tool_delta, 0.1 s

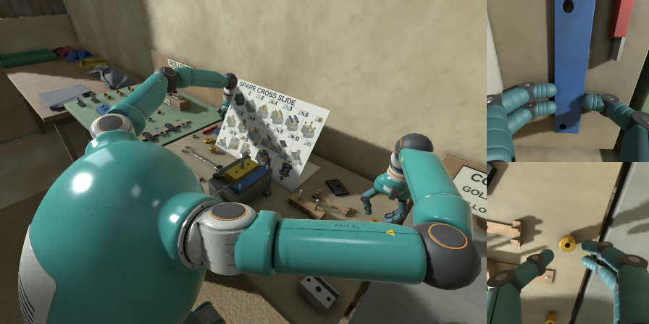R 409 555 483, 0 100 0, 87 0 -49, 35, tips 0 -27 146, 12 25 146, -12 25 146. L -56 615 1094, 0 100 0, -72 0 69, 27, tips 0 23 129, 12 -21 130, -12 -21 130. Base. Camera 1453, 1 61 79, 100 -2 0

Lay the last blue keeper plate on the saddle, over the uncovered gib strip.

R500500500t500500500i500500500m500500500 L500500498500500500485t500482491i500515494m500515494 B500500500
